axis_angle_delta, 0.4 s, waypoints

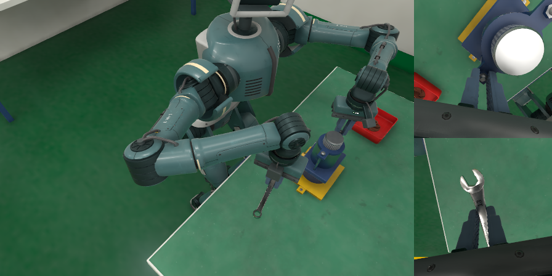R 360 -273 233, 0 0 -100, 98 22 0, 13. L 405 48 189, 0 -1 -100, -87 -50 1, 12. Base. Camera 488 -670 912, -41 45 -79, 74 68 0

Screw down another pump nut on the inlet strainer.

right position: 0.0 0.0 0.0; gripper: 0.0
left position: 0.0 0.0 0.0; rotation: 0.00 0.00 1.00 17.4; gripper: 2.7
